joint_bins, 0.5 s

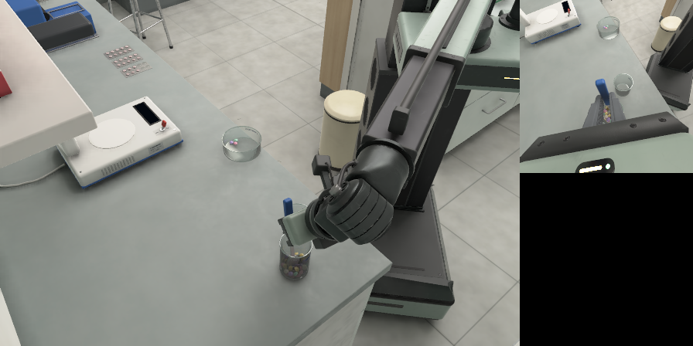R joints 22 222 -32 -109 118, 615 -362 134, -49 -34 -80, -58 82 0, 15. Torso joints 720. Camera 1092 -348 767, -68 -11 -72, -14 99 -1

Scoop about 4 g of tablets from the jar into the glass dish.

129 126 131 130 127 0 128
